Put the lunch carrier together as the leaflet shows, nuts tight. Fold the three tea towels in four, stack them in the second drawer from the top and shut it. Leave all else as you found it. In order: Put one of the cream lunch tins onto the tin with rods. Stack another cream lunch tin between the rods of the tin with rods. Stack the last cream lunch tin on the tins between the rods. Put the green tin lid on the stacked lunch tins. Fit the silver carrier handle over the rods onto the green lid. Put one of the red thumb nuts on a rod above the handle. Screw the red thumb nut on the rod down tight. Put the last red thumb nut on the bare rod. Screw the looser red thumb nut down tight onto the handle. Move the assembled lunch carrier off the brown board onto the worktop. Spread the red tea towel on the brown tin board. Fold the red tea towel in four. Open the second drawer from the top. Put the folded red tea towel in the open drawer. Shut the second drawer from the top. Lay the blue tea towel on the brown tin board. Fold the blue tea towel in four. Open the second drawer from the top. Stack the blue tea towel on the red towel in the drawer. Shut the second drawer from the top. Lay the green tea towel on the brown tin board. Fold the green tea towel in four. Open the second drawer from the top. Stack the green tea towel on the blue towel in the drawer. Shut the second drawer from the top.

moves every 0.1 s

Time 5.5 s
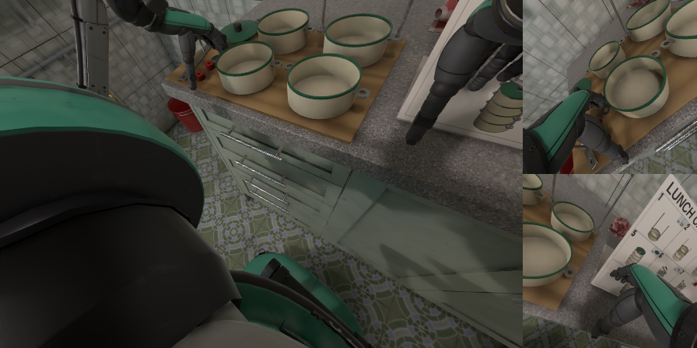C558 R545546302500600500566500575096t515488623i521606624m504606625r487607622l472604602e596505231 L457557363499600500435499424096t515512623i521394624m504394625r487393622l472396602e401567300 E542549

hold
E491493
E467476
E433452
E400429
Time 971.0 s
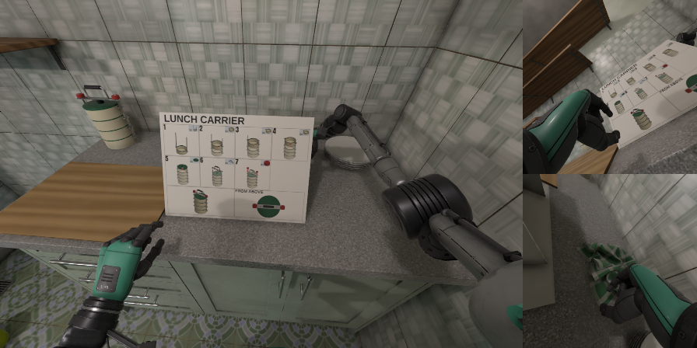C541 R540604404498600501430498571014t515526624i515567625m507543574r490540566l478539559e566561305 L438597312511547587494588453017t515476624i515431626m507457574r490460566l478461560e428586176 E492538

R504500497 L502500499500501500500 B501500503
R510500494500502500500 L504500499500502500500 B504499507
R514500490500503500500 L506500499500502500500 B506498512
R518501488499503500500 L508500500500503500500 B508497516
R520501486499503500500 L509500499500504500500 B509497518
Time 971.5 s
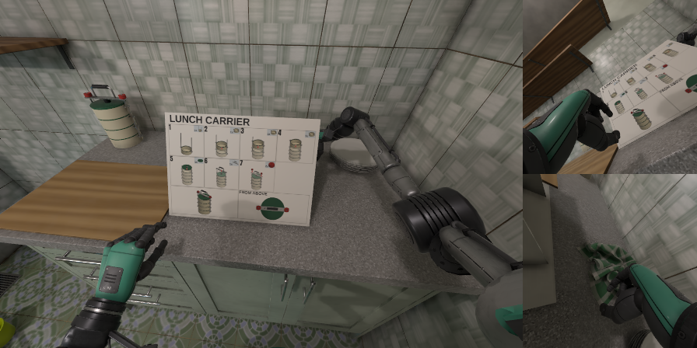C541 R545604400499600501432498573014t515526624i515567625m507543574r490540566l478539559e573566301 L441597312514547587493588453017t515476624i515431626m507457574r490460566l478461560e426586176 E492538

R520500485500504500500 L508499498500504500500 B510497518
R517500486500503500500 L507500498500503500500 B508497517
R513499488500502500500 L506500498500502500500 B506497514
R509499492 L504500498500502500500 B504498509
L502499498
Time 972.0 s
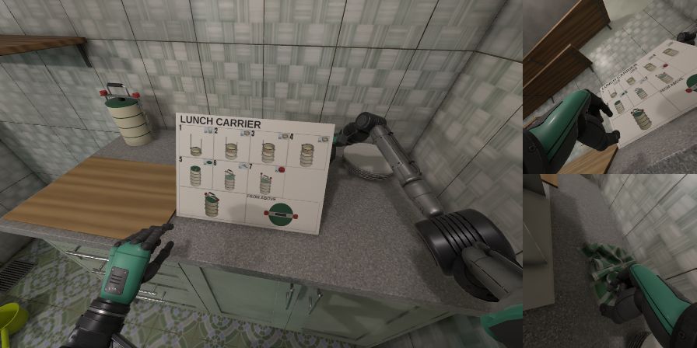C541 R553604393499600501436498577014t515526624i515567625m507543574r490540566l478539559e581571295 L444597311518547586490588454017t515476624i515431626m507457574r490460566l478461560e424585176 E492538

hold
hold
hold
hold
hold
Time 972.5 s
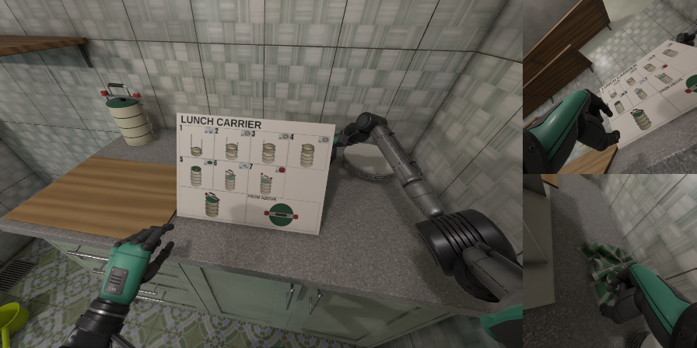C541 R554604393499600501436498577014t515526624i515567625m507543574r490540566l478539559e581571295 L445597310519547586490588454017t515476624i515431626m507457574r490460566l478461560e423585176 E492538

R500501501500499500500
R499501501500498500500
R499503503500496500500
R499505504499493499500
R498507505499491499500
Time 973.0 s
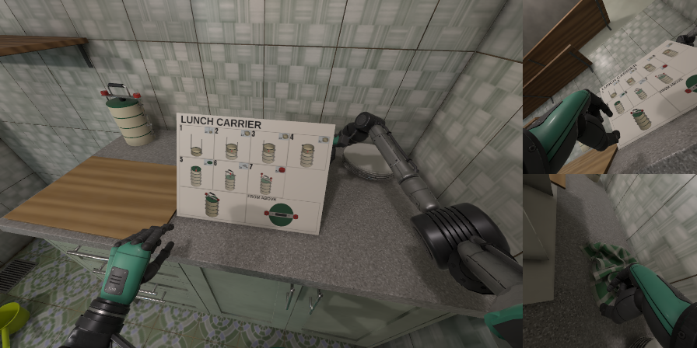C541 R553606395499600500430499571014t515526624i515567625m507543574r490540566l478539559e579570297 L445597311519547586490588454017t515476624i515431626m507457574r490460566l478461560e423585176 E492538

R498507506500490499500
R498507506500491499500
R499506505499493499500
R499504503499495500500
R500502502500497500500
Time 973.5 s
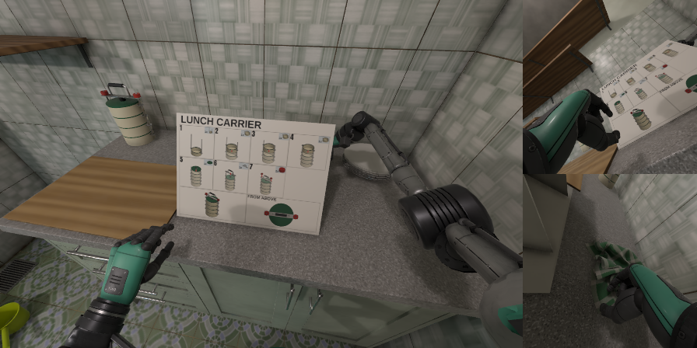C541 R553609397500600499421501561014t515526624i515567625m507543574r490540566l478539559e574564302 L445597310519547586490588454017t515476624i515431626m507457574r490460566l478461560e423585176 E492538

hold
R500500500
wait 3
R500501500
R500503500501500501500
R500504500
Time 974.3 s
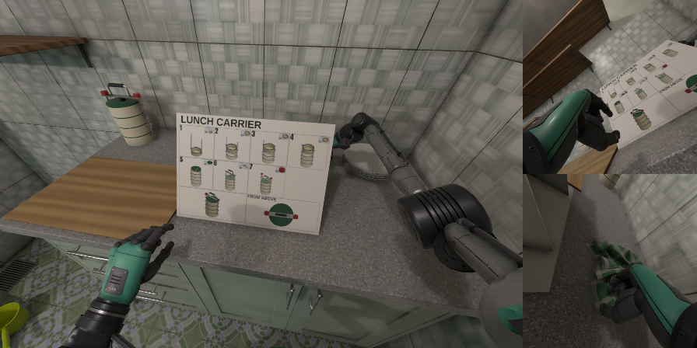C541 R553611397500600500421500561014t515526624i515567625m507543574r490540566l478539559e573564302 L445597310519547586490588454017t515476624i515431626m507457574r490460566l478461560e423585176 E492538

R500505500501500501500
R500506500501500501500
R500506500501500501500
R500504500501500501500
R500503500
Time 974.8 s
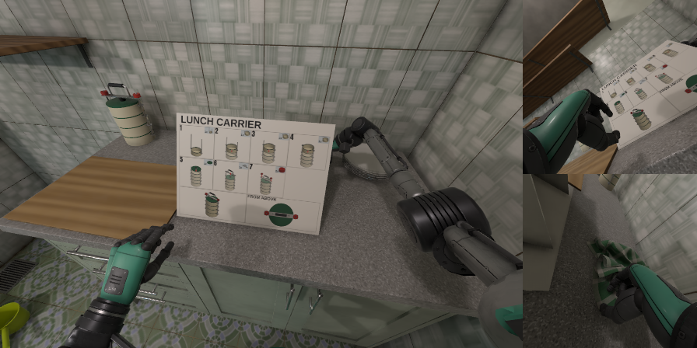C541 R552613398498600502421497561014t515526624i515567625m507543574r490540566l478539559e573565302 L445597311519547586490588454017t515476624i515431626m507457574r490460566l478461560e423585176 E492538

hold
hold
R500503500
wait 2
R499503500498499498500
R499502501496499496500t500502500i500498500
R499502501497500497500t500505499i500495499r500500499
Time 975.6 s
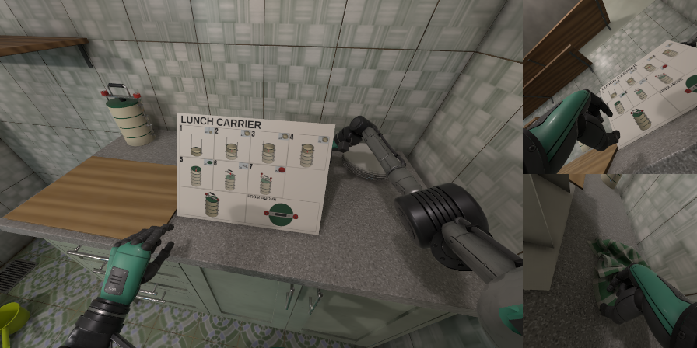C541 R552613398501600499420501560013t515526624i516567625m507543574r490540566l478539559e572563303 L445597311519547586490588454017t515476624i515431626m507457574r490460566l478461560e423585176 E492538

R498502501t501511497i501489497m500500497r500500497l501500498
Rt501515496i502485496
R499501501m500500497r500500497l501501497
R499500501t501508498m500500497r500500497
R498499501t500505499i500496499m500500497l501501498
